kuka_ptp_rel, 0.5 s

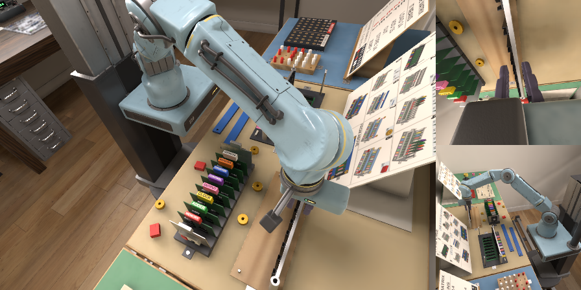R joints 40 50 22 69 -40 77 -128, 614 -303 110, -1 0 -100, 100 -1 -1, 21. Torso joints 460. Base. Camera 629 -546 567, -37 53 -76, 88 46 -11

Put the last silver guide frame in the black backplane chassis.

PTP_REL {A1 0.18, A2 0.49, A3 0.10, A4 0.44, A5 0.30, A6 -1.20, A7 0.48}
